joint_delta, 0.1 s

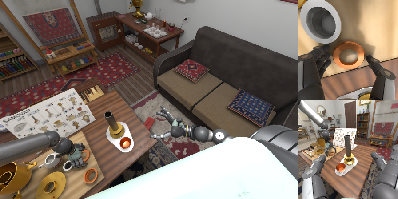R joints -36 34 4 117 -38 23 106, 376 -154 287, 58 81 -8, 82 -58 0, 118, tips 0 -69 145, 23 102 129, 0 67 147, -23 102 129. L joints 66 45 -121 81 -40 -9 -59, 437 332 25, 0 -1 -100, 100 -9 0, 95, tips 0 57 145, 23 -55 146, 0 -56 146, -23 -54 146. Torso joints 900. Base. Head -19 53. Camera 120 -28 878, 57 -20 -79, -33 -94 0

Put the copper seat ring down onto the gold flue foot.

R500500500501500499501501t500500500i500500500m500500500r500500500 L498501499500505498498478t500489500i500512500m500512500r500511500 B500500500
